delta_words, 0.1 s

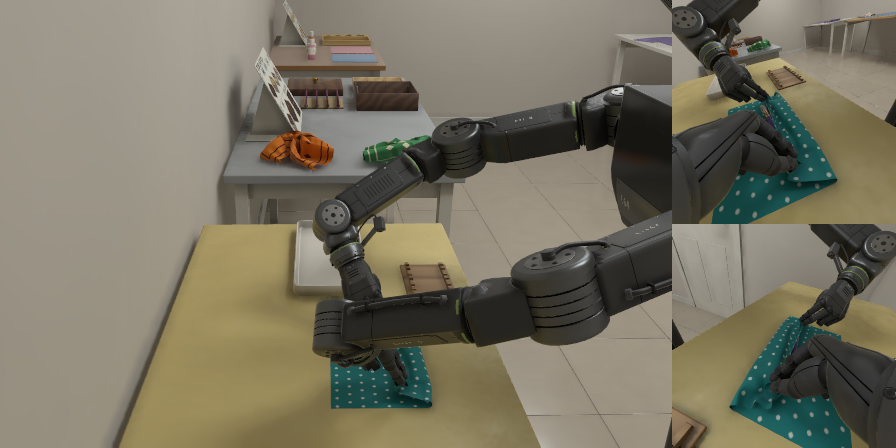R 95 631 1060, 50 87 2, 3 1 -100, 0, tips 14 32 106, 21 39 105, 7 40 107, -8 36 48, -19 35 43. L 102 631 882, 50 87 1, 3 0 -100, 0, tips 13 -31 106, 20 -40 105, 7 -40 107, -9 -36 48, -18 -35 44. Base. Camera 663, 0 39 92, 100 -1 0

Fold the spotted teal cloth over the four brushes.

R left 9 down 3 tipaway 0t500513496i497494497m498494497r500500500l501499500 L left 6 down 2 near 1 open 1t500487496i499503499m498507496r500501499l500500500 B500500500
